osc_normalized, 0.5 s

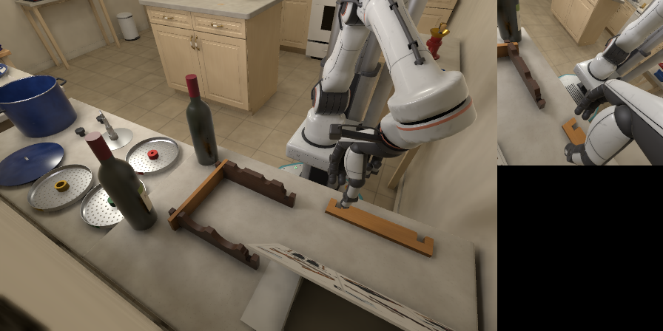R 485 166 122, 21 3 -98, -87 -45 -20, 64, tips 21 23 176, 34 109 178, 9 109 178, -14 57 93, -30 55 84. Base. Camera 916 182 595, -58 -38 -72, -52 85 -3

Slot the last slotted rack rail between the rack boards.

[-0.145, 0.565, -0.259, 0.020, 0.214, -0.514, 0.06, 0.000, 0.000, 0.000, 0.000, 0.000, 0.000, 0.000, 0.000, 0.000, 0.000, 0.000, 0.000, 0.000, 0.000, 0.000, 0.000, 0.000, 0.000]
